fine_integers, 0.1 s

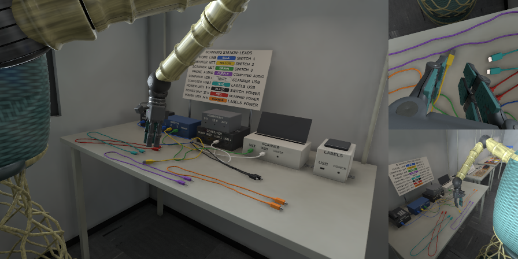R 534 -74 872, -11 7 -99, 45 89 1, 33. Base. Camera -67 -806 1188, 73 62 -27, 66 -75 4
53365,-7421,87154,-6944,-29326,-624,3252,0,0,0

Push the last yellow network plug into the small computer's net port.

53725,-8098,85467,-7294,-29245,-577,3253,2,1,5
